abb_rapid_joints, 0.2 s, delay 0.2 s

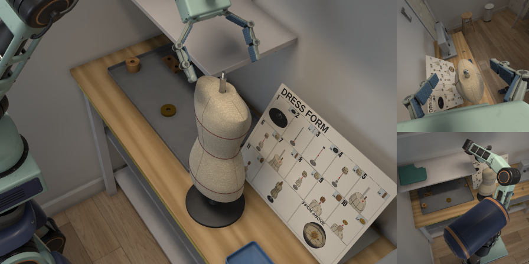R joints 47 32 62 88 109 -99 116, 501 -242 495, -10 -73 -68, -99 12 1, 138. Torso joints 442. Base. Camera 22 -837 1168, 38 54 -75, 83 -56 1
MoveAbsJ [46.7,32.0,61.6,87.9,109.2,-99.0,116.0], vmax, fine, tool0;
g_MoveTo 138.0;
Set_torso [441.7];
Set_base [0.0,0.0,0.0];

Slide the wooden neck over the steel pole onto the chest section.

MoveAbsJ [44.5,27.9,63.6,93.2,111.2,-98.6,118.5], vmax, fine, tool0;
Set_base [0.0,-0.1,0.0];
